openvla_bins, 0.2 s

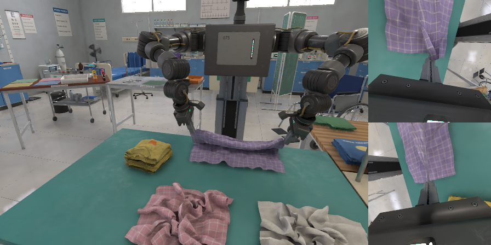R 35 33 904, 32 76 57, -21 64 -74, 2. L 437 79 873, -15 71 69, 29 -63 72, 1. Base. Camera 1277, 0 -93 -37

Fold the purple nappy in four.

125 147 125 131 128 129 0 126 140 126 129 131 124 0 128 128 128
